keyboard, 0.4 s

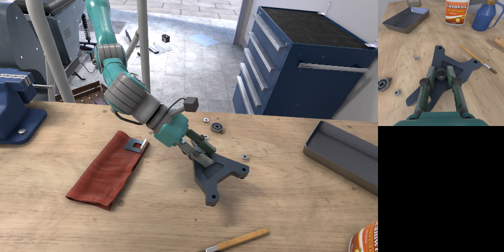R 79 397 327, 81 53 -24, -28 0 -96, 27. Camera 1491, 6 68 73, 100 -9 0

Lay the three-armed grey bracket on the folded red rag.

> a48 r10 e7 x26
